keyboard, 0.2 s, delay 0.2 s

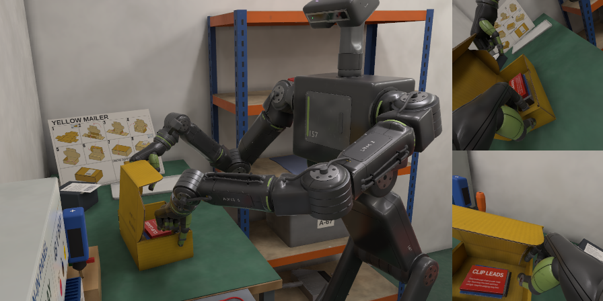R -252 408 1109, 1 91 -42, -96 -10 -26, 13, tips 15 26 124, 15 66 125, 7 44 74, -10 40 66, -21 40 59. L -136 497 946, -5 100 8, 52 9 -85, 0, tips 15 -35 123, 17 -53 125, 6 -46 63, -10 -43 56, -22 -41 51. Base. Camera 556, -1 27 96, 100 3 0

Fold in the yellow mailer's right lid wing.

R> a10 f1 w28 L> r5 thumb -7 28 15 index -7 -29 21
